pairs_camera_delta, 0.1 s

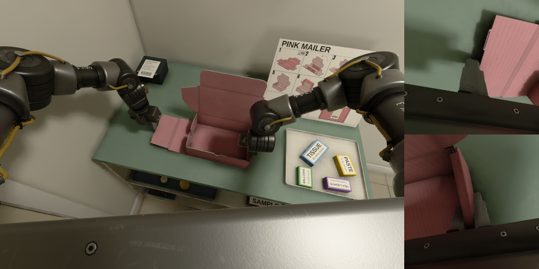R 196 38 790, 10 10 99, 97 22 -12, 9. L -207 -32 825, 14 52 84, 96 14 -24, 0. Base. Camera 729, 0 -50 -87

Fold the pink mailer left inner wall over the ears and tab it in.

R: position x=-1 y=+5 z=+14 rotation rx=+2.0 ry=+0.3 rz=-0.2 grip=-2 | L: position x=+11 y=-2 z=+0 rotation rx=+0.0 ry=-0.1 rz=+0.0 grip=+1 | base forward=+0 left=+0 turn_left=+0.0
